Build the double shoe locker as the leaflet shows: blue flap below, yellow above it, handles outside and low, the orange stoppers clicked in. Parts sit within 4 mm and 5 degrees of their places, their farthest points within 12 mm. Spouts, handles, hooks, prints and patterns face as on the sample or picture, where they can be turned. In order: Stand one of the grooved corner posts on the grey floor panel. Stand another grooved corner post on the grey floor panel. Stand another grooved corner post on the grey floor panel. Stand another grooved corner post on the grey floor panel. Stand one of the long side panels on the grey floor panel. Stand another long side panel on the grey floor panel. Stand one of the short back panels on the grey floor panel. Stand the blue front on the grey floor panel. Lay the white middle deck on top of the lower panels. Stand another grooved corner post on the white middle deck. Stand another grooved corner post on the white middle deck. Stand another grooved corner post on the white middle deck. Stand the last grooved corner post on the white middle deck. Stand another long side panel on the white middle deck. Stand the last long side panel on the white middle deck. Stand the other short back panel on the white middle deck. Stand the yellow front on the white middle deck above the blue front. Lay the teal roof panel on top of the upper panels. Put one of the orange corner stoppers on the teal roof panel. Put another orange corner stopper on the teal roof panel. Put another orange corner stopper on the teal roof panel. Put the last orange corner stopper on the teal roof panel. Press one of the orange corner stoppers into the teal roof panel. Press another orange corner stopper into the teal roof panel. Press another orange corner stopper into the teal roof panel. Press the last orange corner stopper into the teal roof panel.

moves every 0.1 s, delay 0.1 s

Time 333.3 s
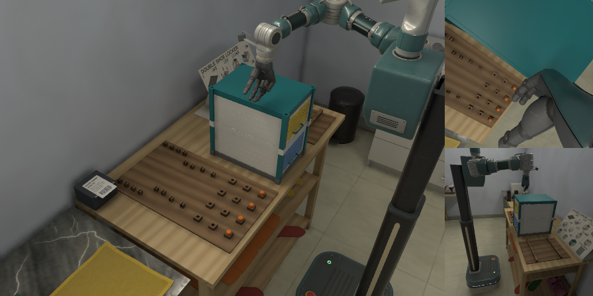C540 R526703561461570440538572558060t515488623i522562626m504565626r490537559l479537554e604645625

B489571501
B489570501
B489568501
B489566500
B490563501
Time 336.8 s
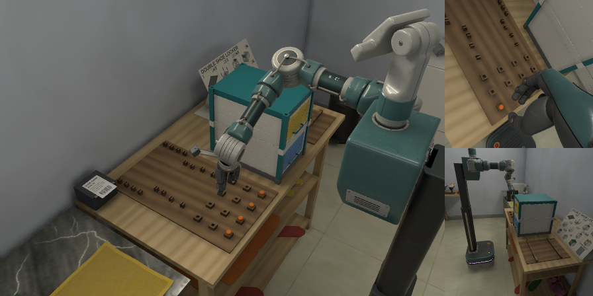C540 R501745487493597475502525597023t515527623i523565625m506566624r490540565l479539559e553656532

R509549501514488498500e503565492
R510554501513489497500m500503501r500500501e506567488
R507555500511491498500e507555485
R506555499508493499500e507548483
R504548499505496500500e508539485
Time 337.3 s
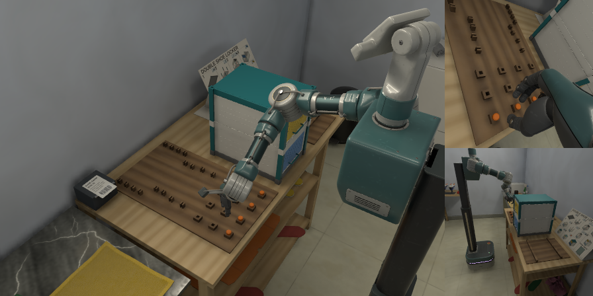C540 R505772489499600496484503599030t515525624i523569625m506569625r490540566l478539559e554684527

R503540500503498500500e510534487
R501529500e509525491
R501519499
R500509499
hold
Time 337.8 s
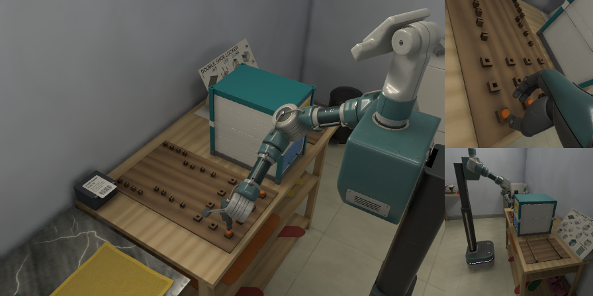C540 R506788489500600500481500598030t515524624i523570625m506569625r490540566l478539559e558699521

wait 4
R500499500
hold
hold
hold
R502507497500499500500
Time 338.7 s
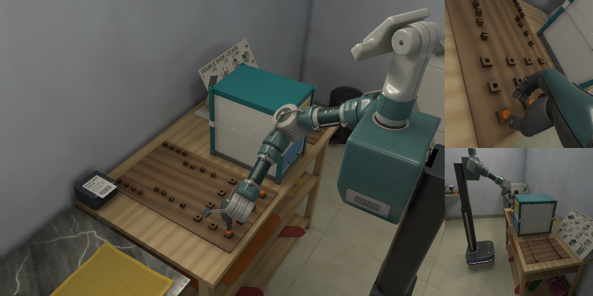C540 R506788490500600500481500598030t515524624i523570625m506569625r490540566l478539559e558700520

R503514496
R504519495499499499500e506515492
R504520495e509519492
R503518497
R501513498
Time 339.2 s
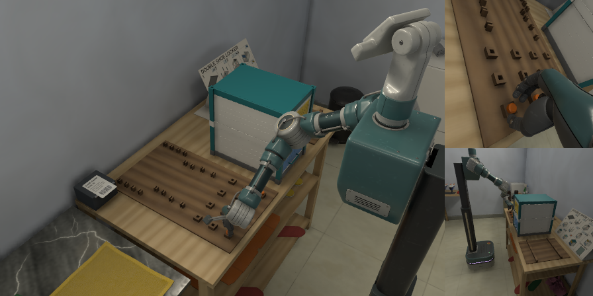C540 R507796488501600499480501598030t515524624i523570625m506569625r490540566l478539559e560705518

R500506499
hold
hold
hold
Rt500504500i500495500m500495500
hold
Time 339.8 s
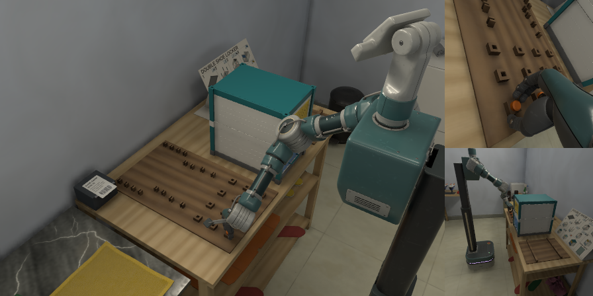C540 R507799488500600499480501598030t515524624i523569625m506569625r490540566l478539559e561707516

Rt500504500i500495500m500495500
Rt500504500i500495500m500499500
Ri500495500
Rt500504500i500495500m500501500
Rt500504500i500494500
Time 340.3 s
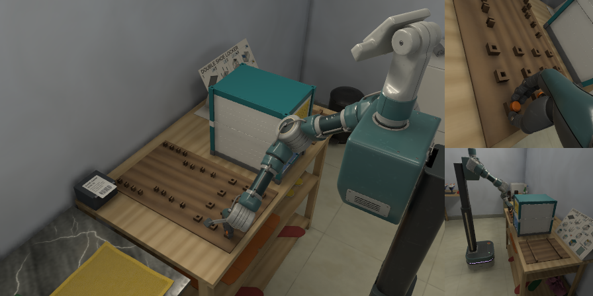C540 R507799488500600499480501598019t515530624i523562626m506565626r490540566l478539559e561707516

hold
Rt500502500i500499499
Rt500504499i499496498m500497499r500500499
Rt500507498i499495498m500495498r500500497l501500497
hold
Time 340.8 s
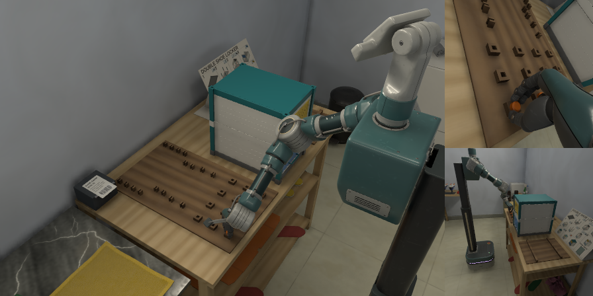C540 R507799488500600499480501598016t515532624i524561626m506566625r490540566l478539559e561707516

R501496499i499494498r500500497
R501488499r500500497l501500498
R500477499l500500498
R500468501t501503499i499496499m500500501r500500497l500500498
R499459504r500501498l500501498e497479518
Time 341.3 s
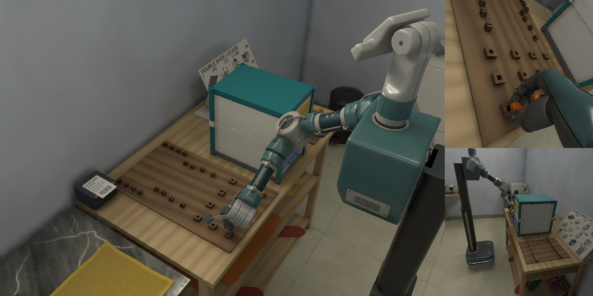C540 R507793488500600499480501598013t514533624i524559625m506562624r490540561l479539555e561705519

R499453509e498473523
R497450516t502505499m500499499e501470526
R497451524t502506499i499495499m500498499r500501499e505470528
R496455531l500501499e509472528
R495460536r499501498e512472528
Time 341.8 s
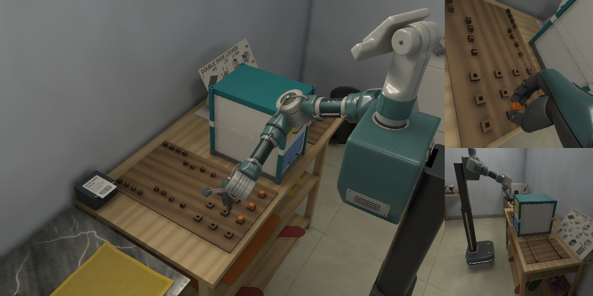C540 R506769497500600499480501598013t515533624i524560626m506562625r490541559l479540553e561692531

R494465540t501506498i499494498e514472527
R494468543
R494470544
R494470545
R494471545
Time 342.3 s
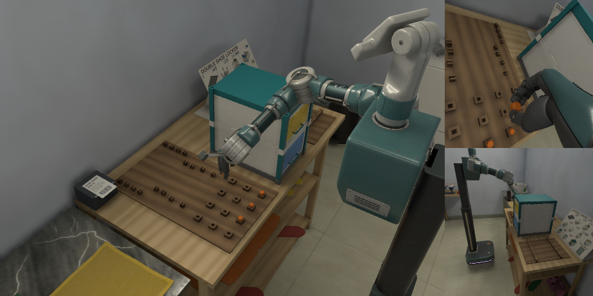C540 R503752519500600499480501598013t514533624i524559626m506562625r490542558l478541553e569679544

R494470545500501500500e516477516
R494471545
R493470545
R494471545
R494470545
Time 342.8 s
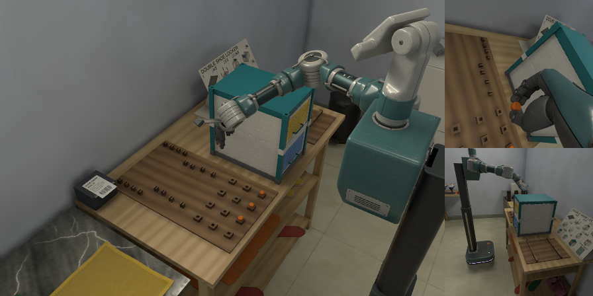C540 R499737543500600499481501598013t514533624i524559626m506562625r490542558l478541553e578668552

R494470545501500500500
R494470544e508483505
R494470544
R494470544
R494471545
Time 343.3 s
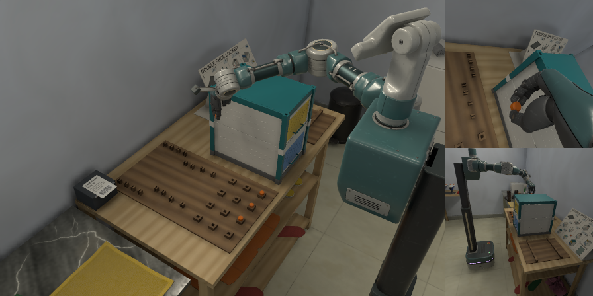C540 R496722567501600499480501598013t514533624i524559626m506562625r490542558l478541553e583660556

R494470545
R494470544
R494470544
R493472544
R493476545e479493489
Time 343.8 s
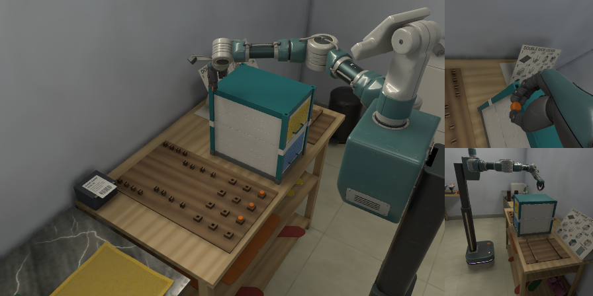C540 R492707591501600499480501598013t514533624i524559626m506562625r490542558l478541553e582655555

R495488538e480496488
R497508526
R499521513
R499520504
R501512500
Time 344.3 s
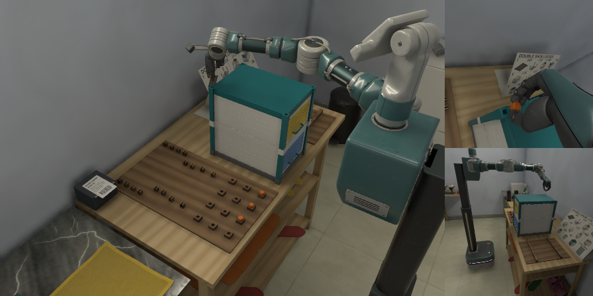C540 R490708607501600500480500598013t514533624i524559626m506562625r490542558l478541553e574655551

R501505498
hold
hold
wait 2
R501499497
R502499496
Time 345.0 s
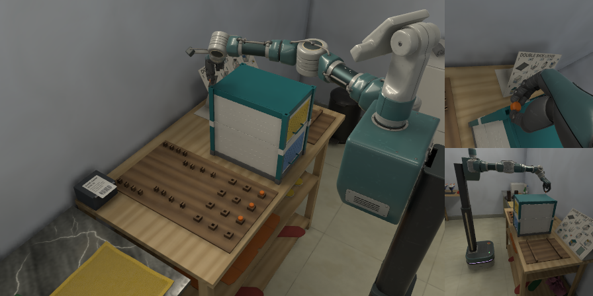C540 R490711607500600500480500598013t514533624i524559626m506562625r490542558l478541553e574657551

hold
hold
hold
R500502496502500501500
R501505495503500501500
R502508495503500501500
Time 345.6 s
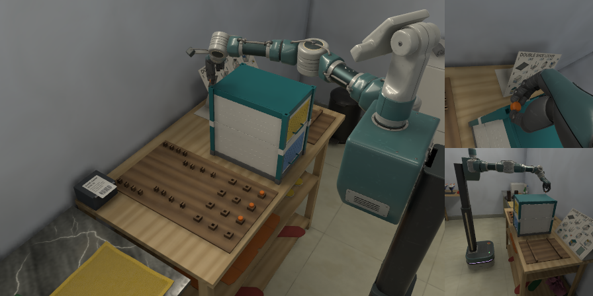C540 R490711606500600501481499598013t514533624i524559626m506562625r490542558l478541553e575657551

R501509496502499501500
R501509497
R501508497
R501505498
hold
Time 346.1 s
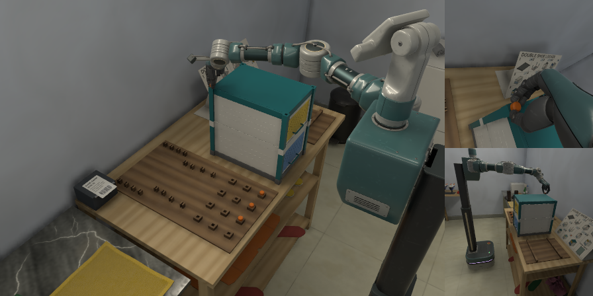C540 R490716605499600504480496598013t514533624i524559626m506562625r490542558l478541553e577659552

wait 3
Rt502505499i500496499m500499500
Rt501502500i500499500m500499500
Rt500499500i500501500m500501500
Rt500499500i499501500m500502500
Rt500498500i499502500m500503500
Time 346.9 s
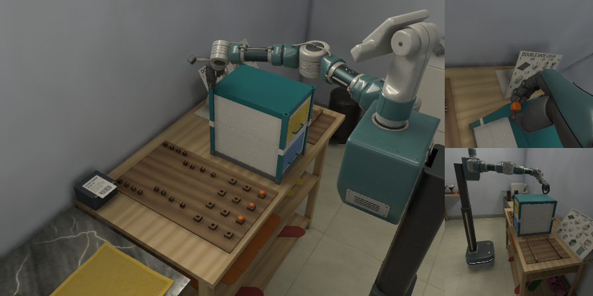C540 R490716605499600504480496598014t514532624i524560626m506562625r490542558l478541553e577660552

Rt500497500i500503500m500503500
Rt500493500i500507499m500506500r500500501l500500501
Rt500491500i500508499m500508500r500499504
Rt501494501i500506500m500508501l501497503
Rt501498500m500504501l501498504
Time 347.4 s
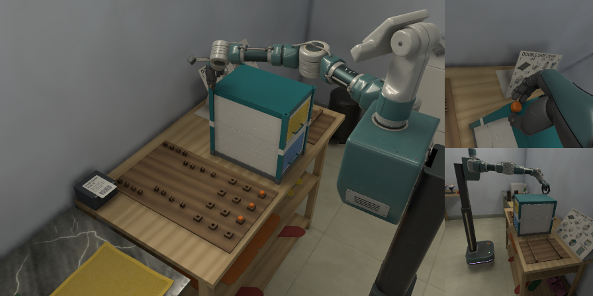C540 R490716605499600504480496598027t514526624i524566625m506568624r490542559l478541553e576660552

R501497497m500498500r500500502l500499503
R501488497t500501500m500497500r500500502l500500502
R501477497r500500502l500500502
R503465490500498500500r500500502
R505462481500494500500r500500502l501500502
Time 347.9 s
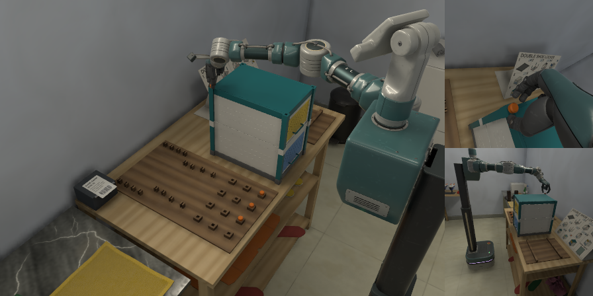C540 R490712605499600504480496598031t515524624i524569626m506570625r490541563l478539557e577658553

R509480467500489499500r500500502e525486511
R513506455499485499500
R515524449499483499500r500499501
R514528449499483500500
R514529449499483500500
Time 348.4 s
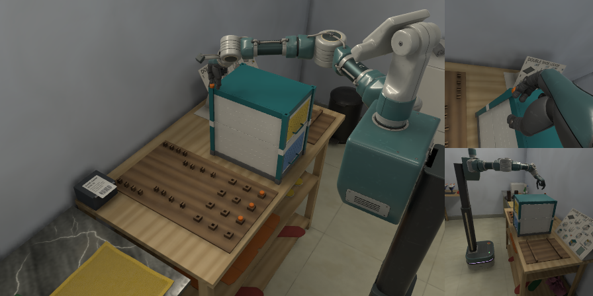C540 R495707589499600503461496592031t515524624i524569626m506570625r490541566l479539559e590654559

R513529449499483499500
R514529449499483499500
R513529450499482499500e513510503
R514529450499483499500e511510502
R514528450499483500500e508510501
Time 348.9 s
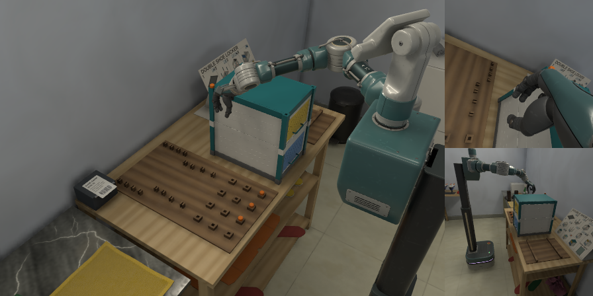C540 R502722563498600502435497576031t515524624i524569626m506570625r490540566l479539559e601660562

R514529450499483500500e507511501
R514528450499483499500
R514529450499483499500
R513528450499483499500
R513529450499483500500
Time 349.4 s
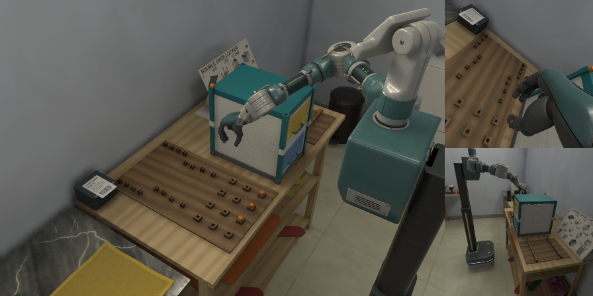C540 R509737538499600501415499553031t515524624i524569626m506570625r490540566l479539559e603666562

R513529451499483500500
R514534454499484499500e494518496
R512537457499485499500e490519494
R510543463499488500500e490525492
R508548470500490500500e491530490
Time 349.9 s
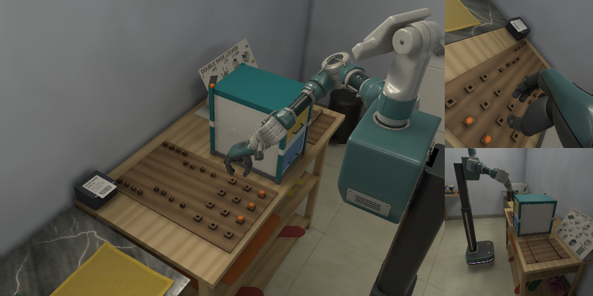C540 R516753515500600499404500527031t515524624i524569626m506570625r490540566l479539559e600675560

R506553480500493500500e493532488
R504553486500495500500e494531487
R502549493e496528488
R501541496e498524489
R500529499
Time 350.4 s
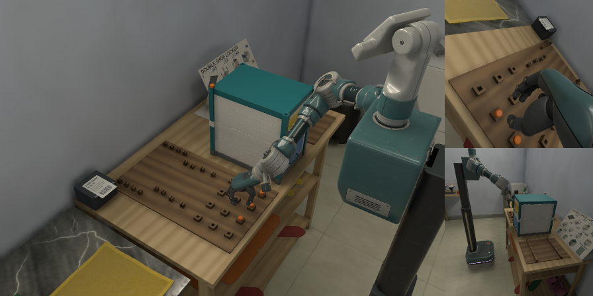C540 R519779505500600498401501515030t515524624i524569626m506570625r490540566l479539559e596691554

R500519499
R500509499
hold
hold
hold
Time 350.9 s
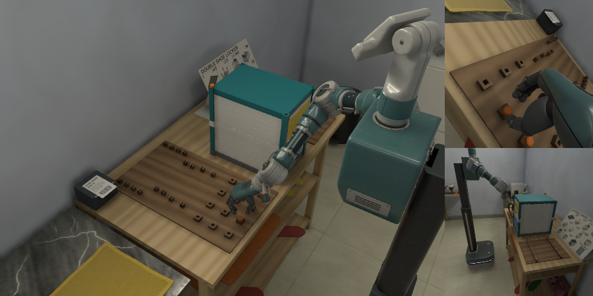C540 R519789505500600498401500515030t515524624i524569626m506570625r490540566l479539559e595696551

hold
R500499500
hold
hold
R500500499
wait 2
R500506499
R500513500
R501519500501500500500
R501520500
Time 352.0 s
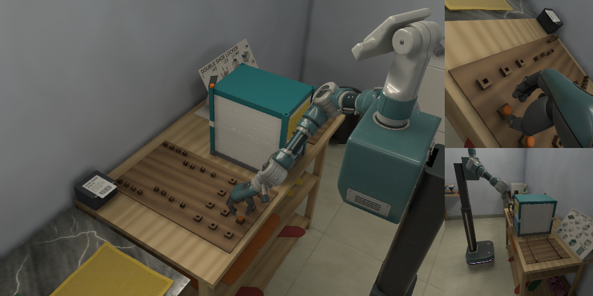C540 R518791505500600498401500516030t515524624i524569626m506570625r490540566l479539559e595698550

R501517499
R501512499e498505496
R500506499
hold
hold
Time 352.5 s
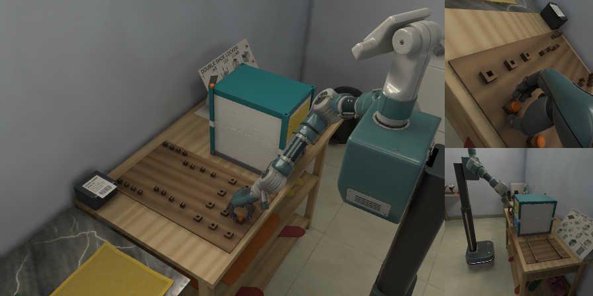C540 R518799506500600499401500516030t515524624i524569626m506570625r490540566l479539559e595702547

hold
Rt500505500i500494500m500495500
hold
Rt500505500i500494500m500495500
Rt500504500i500493499m500495500
Rt500504500i500493499m500495500
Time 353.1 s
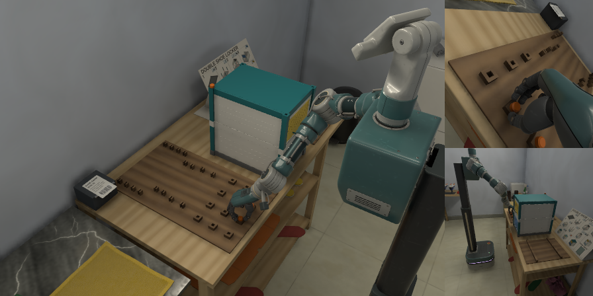C540 R518799505500600499401500516020t515529624i524564626m506564625r490540566l479539559e595702547

Rt500504500i500498500m500495500
R501500499500499500500t500504500m500495500
Rt500503499i499496499m500499499
Rt500507498i499494498m500497498r500501498l500500498
Rr500500497
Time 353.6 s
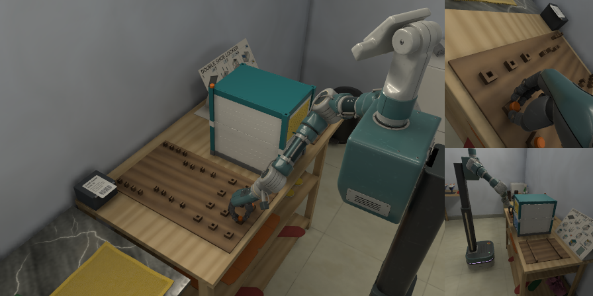C540 R518798506500600499401500515016t515532625i524562626m506562626r490540566l479539559e595702548

R501496498l501500497
R501489498r500500497
R501478498r500500497l501501497
R500468499t501506498i499496499m500496499
R499459500r500500497l500500498e501475514
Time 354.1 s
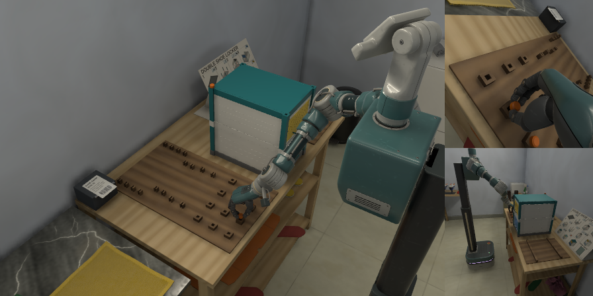C540 R519793505500600499401500515013t515533624i524560625m507561625r490540561l479540555e595700549

R499452499l500500498e501470515
R501447500e504468515
R502445501r500501498l500501499e508468515
R505446504e509466514
R508447508e515465514
